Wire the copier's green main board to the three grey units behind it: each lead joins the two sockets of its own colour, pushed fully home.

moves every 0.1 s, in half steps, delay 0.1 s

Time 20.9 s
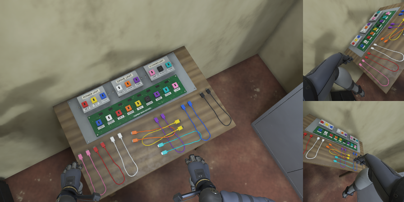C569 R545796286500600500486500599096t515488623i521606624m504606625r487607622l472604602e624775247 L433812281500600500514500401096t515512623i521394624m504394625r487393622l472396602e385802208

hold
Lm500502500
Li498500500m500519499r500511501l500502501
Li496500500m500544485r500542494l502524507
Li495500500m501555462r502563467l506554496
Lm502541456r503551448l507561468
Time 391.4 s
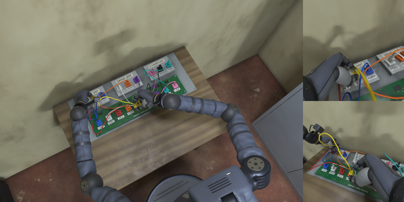C569 R488836372451583473452499588004t515533624i515560626m507545562r490543555l478542550e600825361 L431855387533591523550504413003t515466624i516441625m507455563r490457555l478458550e445817277

L498534495495500496500
L500536496
hold
hold
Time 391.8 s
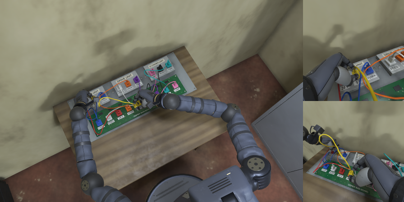C569 R488835372451583473452499588004t515533624i515560626m507545562r490543555l478542550e600825361 L431856387535591523550503414003t516465624i516440625m507455563r490457555l478458550e445817278

Lt504466484i507536481
hold
hold
L501518498t503470486i506533483m500500501r500501502l500500501
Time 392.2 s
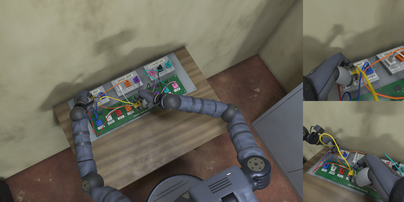C569 R488836372451583473452499588004t515533624i515560626m507545562r490543555l478542550e600826361 L431856387535591523550503413002t516465624i516440626m507455563r490457555l478458550e445817278

L500508500t501484494i503518492m499499503
L500506500t500502500i500500499m500503507r500502505l501502505
R498500499503502499500 L500506500t499508501i499493500m500503508r500502507l501502506
R500500500 L496500498t499508501i499493500m500501507r500502507l500502506
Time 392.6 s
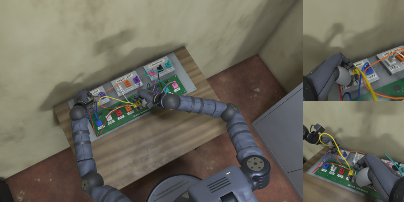C569 R488836372451583474452499588004t515533624i515560626m507545562r490543555l478542550e600826361 L431856387535591522550501413004t516467624i516438625m507457568r490459558l479460553e445817278

L494494495t499507501i499494500m500499504r500501506l500501505
R499502506501500498500 L485484493t500502500i499498500m500500502r500500505l500500504
R499504508503500499500 L478468490m500500502r500500506l501500505
R500504511503500499500 L473446486502500496500i500501500r499499505l501500505
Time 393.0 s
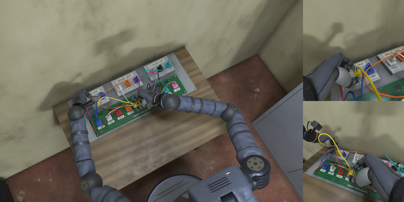C569 R488836373451584475452499588004t515533624i515560626m507545562r490543555l478542550e599825361 L429853386535591521550501413014t515474625i515432625m507457573r490460566l479461559e445816278

R501504512 L478430486r499500502l500500501
R503502512503502499500 L486416492502502496500r500500499l500500499
R502504514 L492408494502502495500
R502506516503500499500 L498404495502500495500r500500498l500500498e487456501
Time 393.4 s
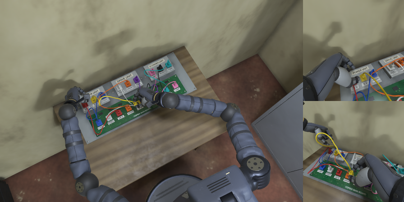C569 R488837375452585477453497588004t515533624i515560626m507545562r490543555l478542550e599825361 L425836384538590522550501413013t515473624i515433625m507457574r490460568l479461561e442810277

R500504515503500499500 L504406491502500495500r500500498l500500499e486456498
R501502513t501517495 L514422473502502495500
R501504512503502499500 L523444453502502495500
R501504513 L534468434502500495500
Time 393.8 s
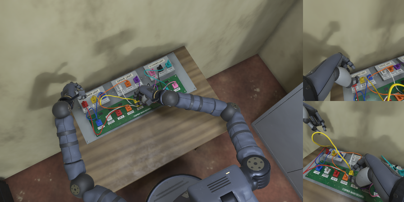C569 R488838379452585478453496588004t515533624i515559626m507545562r490543555l478542550e600825361 L427818380541588524549501413013t515473624i515433625m507457574r490460566l479461560e438802275

R501504513 L543490423502500495500
R501512513503500499500 L548512423502502495500
R502526514 L549530430502502495500
R502542514 L548548441502502495500
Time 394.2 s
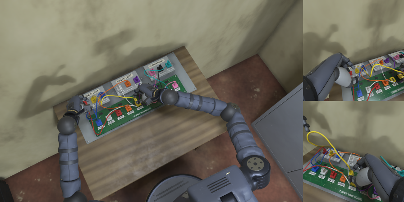C569 R488840382453586480454495588004t515533624i515559626m507545562r490543555l478542550e600825361 L436817363544586526549501413013t515473624i515433625m507457574r490460566l479461560e432807258

R502554514 L549558449501502494500
R501554512 L546560457501502494500
R501546507502502501500 L539552462502502495500e499514449
R499532502 L529538474
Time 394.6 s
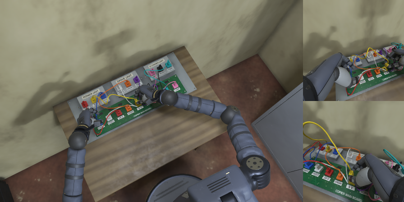C569 R489851385453586480454495589004t515533624i515559626m507545562r490543555l478542550e601829359 L447829353547584527549501413013t515473624i515433625m507457574r490460566l479461560e431814243

R501520498t502521492i504477491 L518524484
R500512500t503525490i505474488 L508514492
Rt504528488i505471486 L503504499
Rt505531486i503468483 L500500500501500498500
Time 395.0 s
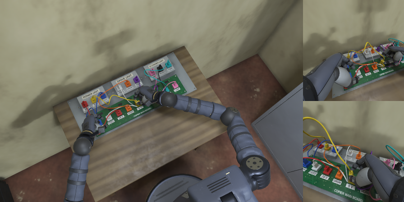C569 R489855385453586481454494589003t513534624i518559626m507545562r490543555l478542550e601831358 L450833350548583527548501412013t515473624i515433625m507457574r490460566l479461560e431815237

Rt507534484i506465481
R501500498500500500500t507536483i507464480
hold
hold
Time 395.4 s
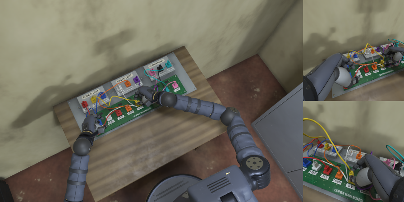C569 R489855385454587481454494589003t512534624i516559626m507545562r490543555l478542550e601831358 L450833349549583528548501412013t515473624i515433625m507457574r490460566l479461560e431815237

hold
R503508499496508500500t507535484i507465481
R504514500490514498500t506534484i506466482
R506518501490514498500t506533485i506467483
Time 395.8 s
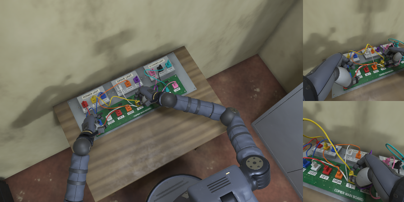C569 R489856385453586481457497590003t512534624i516559626m507545562r490543555l478542550e601831358 L450833350549583528548501412013t515473624i515433625m507457574r490460566l479461560e431815237

R505518502492514499500e499504497
R504516502t507532486i506468484
R502516501t508531486
R503516499r500500501
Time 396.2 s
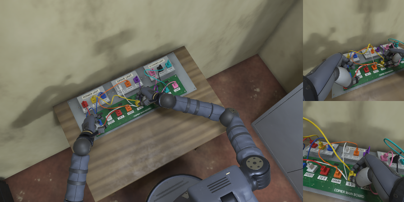C569 R490858386453586481464501593003t511534624i516559626m507545562r490543555l478542550e600832357 L450833349549583528548501412013t515473624i515433625m507457574r490460566l479461560e431815237

R503518499t507531487
hold
hold
hold
hold
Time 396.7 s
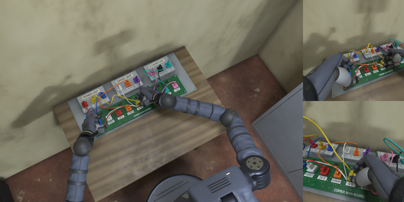C569 R490858386452586481464500593003t512534624i516559626m507545562r490543556l478542550e600832357 L450833349549583528548501412013t515473624i515433625m507457574r490460566l479461560e431815237

hold
R501510498
R498504499
R496498498
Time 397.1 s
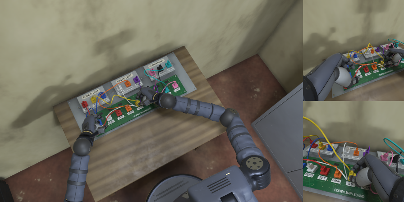C569 R490858385453586481464501593003t512534624i516559626m507545562r490543556l478542550e600832357 L450833349549583528548501412013t515473624i515433625m507457574r490460566l479461560e431815237

R496492498
R496492498
Rt506528489i505472487
Rt507530488i506470486
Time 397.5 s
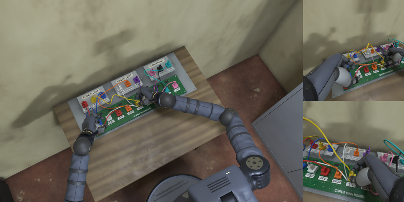C569 R490857385453586480464502593003t511534624i516558626m507545562r490543556l478542550e600832357 L450833350549583527548501412013t515473624i515433625m507457574r490460566l479461560e431815237

Rt507531487i506469485
hold
hold
R501500498t507528489i506471487
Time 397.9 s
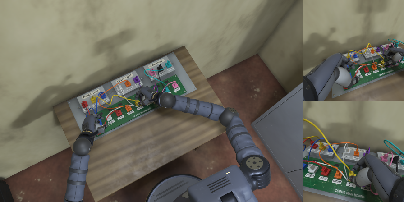C569 R489857385453586480464501593003t511534624i516558626m507545562r490543556l478542551e600832357 L450833350549583527548501412013t515473624i515433625m507457574r490460566l479461560e431815237

Rt506526490i505474488
Rt506524491i505475489
Rt506523492i505476490
Rt506522493i504477491
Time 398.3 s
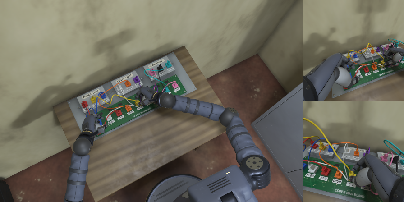C569 R490857385453586480464501593004t511533624i516559626m507545562r490543556l478542551e600832357 L450833350549583527548501412013t515473624i515433625m507457574r490460566l479461560e431815237

Ri504478491
Rt505522493
Ri501479491
hold
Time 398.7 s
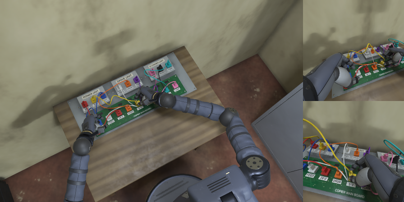C569 R490857385453586480464501593003t511534624i521558627m507545562r490543556l478542551e600832357 L450833350549583527548501412013t515473624i515433625m507457574r490460566l479461560e431815237

Rt506520493
Ri496480492
Rt507519494
Rt508525490i499473487m500500501
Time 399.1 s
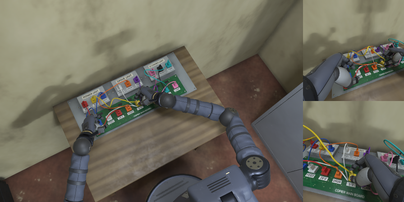C569 R490857385453586480464501593002t509535624i519559627m507545562r490543556l478542551e600832357 L450833350549583527548501412013t515473624i515433625m507457574r490460566l479461560e431815237

Rt508531487i505467484
hold
Ri505467483
hold
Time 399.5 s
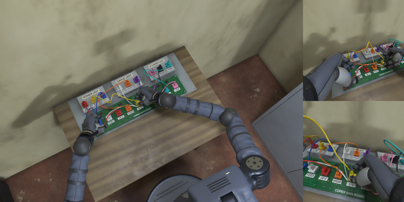C569 R490857385453586480464501593003t510534624i517559627m507545563r490543556l478542551e600832357 L450833350549583527548501412013t515473624i515433625m507457574r490460566l479461560e431815237

hold
hold
hold
hold
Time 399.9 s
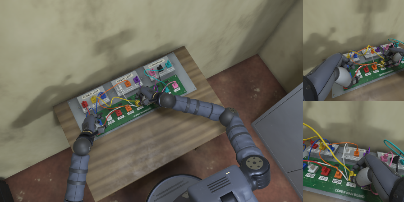C569 R490857385453586480464501593002t509534624i517558626m507545563r490543556l478542551e600832357 L450833350549583527548501412013t515473624i515433625m507457574r490460566l479461560e431815237

hold
R500504500499504502500
R500508500497508503500
R502510501497510503500
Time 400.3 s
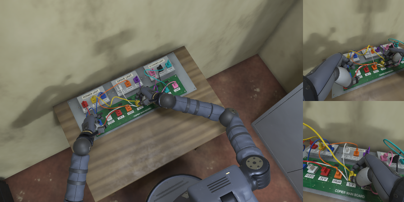C569 R490857385452586481466502594002t509534624i517558626m507545563r490543556l478542550e600832357 L450833350549583527548501412013t515473624i515433625m507457574r490460566l479461560e431815237

R502512501497508501500
R502512501
R503514499
R504516500
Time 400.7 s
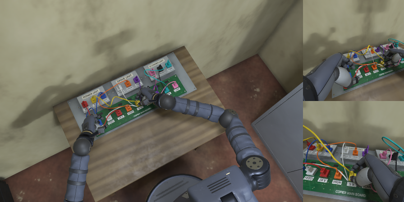C569 R490858385450585482470502595002t509534624i517558626m507545563r490543556l478542550e599833356 L450833349549583528548501412013t515473624i515433625m507457574r490460566l479461560e431815237

R504518502498502499500
hold
hold
hold
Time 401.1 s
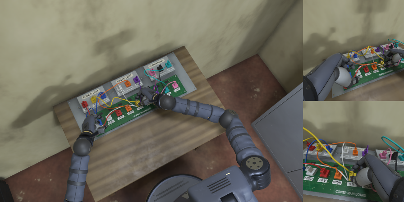C569 R490858385450585482470502595002t509534624i518558626m507545563r490543556l478542550e600834356 L450833349549583528548501412013t515473624i515433625m507457574r490460566l479461560e431815237

hold
hold
R502510501
R500502500
R498496499
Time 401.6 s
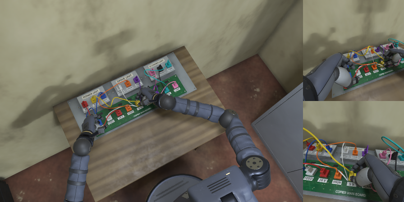C569 R490858385450585482470503595002t509534624i518558626m507545563r490543556l478542550e600834356 L450833349549583528548501412013t515473624i515433625m507457574r490460566l479461560e431815237

R498492499
R498492499t509528488i504471486
Rt509525491i503474489m500500499r500500499
Rt509527489i504472487
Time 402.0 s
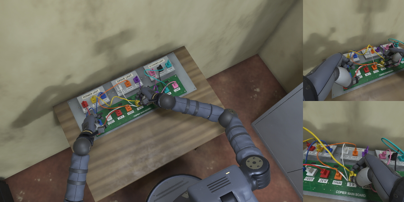C569 R489857385450585482470503595003t508534624i517558626m507545563r490543556l478542551e599833356 L450833350549583527548501412013t515473624i515433625m507457574r490460566l479461560e431815237

Rt510530488i505469485
Rt510532486i506467483
hold
hold
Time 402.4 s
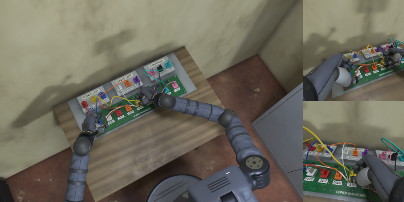C569 R489857386450585482470503595003t508534624i516558626m507545562r490543556l478542551e599833356 L450833350549583527548501412013t515473624i515433625m507457574r490460566l479461560e431815237

R500490500t509526490i505473488
R500480500t509521493i504478491
R501476498t508516496i503483494
R501478498t507510498i502489497
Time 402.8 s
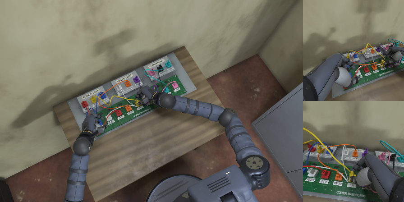C569 R489854385450585482470503595004t510533624i516558626m507545562r490543555l478542550e599832357 L450833350549583527548501412013t515473624i515433625m507457574r490460566l479461560e431815237

R500486500t505509498i502491497m500499502r500500501l501499502
Rt503509498i501491498m500499504r500499503
Rr500499503l501499503
Rm500499503r500499503
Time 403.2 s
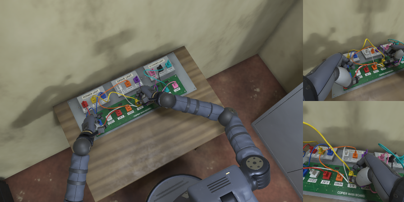C569 R489852385450585482470503595005t513532625i516559627m507544565r490542558l479541552e598831357 L450833350549583527548501412013t515473624i515433625m507457574r490460566l479461560e431815237

Rl500499502
hold
hold
R502504501500496500500t501511497i502488496
R501510503501494503500t501512497i502487496m500501499r500500499l500501499
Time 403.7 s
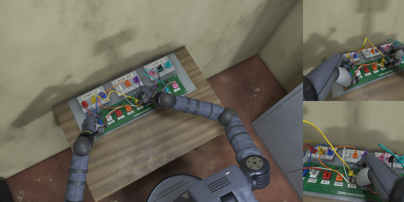C569 R489852385450585482470503595004t513532625i516559627m507543567r490542560l478540554e598831357 L450833350549583527548501412013t515473624i515433625m507457574r490460566l479461560e431815237

R501514503501494503500t501513497m500501498r500500498l500501498
R502516501503492503500e511500500
R500516500503492503500m500500498r499501498
R500512500501494503500
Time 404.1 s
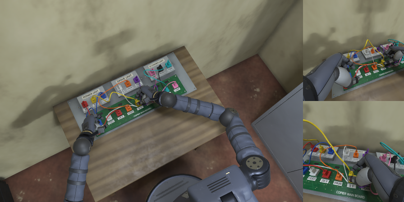C569 R489854386450584480465502594005t513532625i516559627m507545565r490542558l478541553e600832357 L450833350549583528548501412013t515473624i515433625m507457574r490460566l479461560e431815237

R502506501
hold
Rt503513497i502487496l501500499
hold
